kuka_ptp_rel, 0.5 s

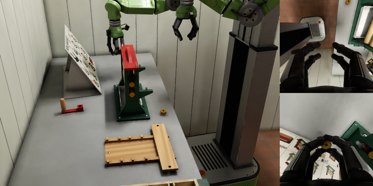R joints 2 4 51 40 142 115 22, 560 -213 160, 1 0 -100, -47 88 -1, 0, tips 21 0 145, 18 6 146, -18 2 145, -18 -5 146. L joints -43 -61 89 90 110 160 -35, 261 24 299, -1 -1 -100, 99 -13 -1, 30, tips 19 23 146, 18 -23 146, -18 -23 146, -18 23 146. Torso joints 831. Base. Camera 785 1319 763, -20 -85 -49, -97 23 -1

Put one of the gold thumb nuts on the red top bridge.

R: PTP_REL {A1 -6.04, A2 -2.35, A3 16.71, A4 -1.24, A5 -13.86, A6 21.75, A7 -5.02}
R: SET_thumb({thumb_x -0.5, thumb_y -3.1, thumb_z 1.7})
R: SET_index({index_x 0.0, index_y 3.1, index_z 1.8})
R: SET_middle({middle_x 0.0, middle_y 1.6, middle_z 1.6})
R: SET_ring({ring_x 0.0, ring_y -3.0, ring_z 2.0})
L: PTP_REL {A1 0.02, A2 -0.06, A3 -0.01, A4 0.08, A5 0.01, A6 -0.01, A7 -0.01}
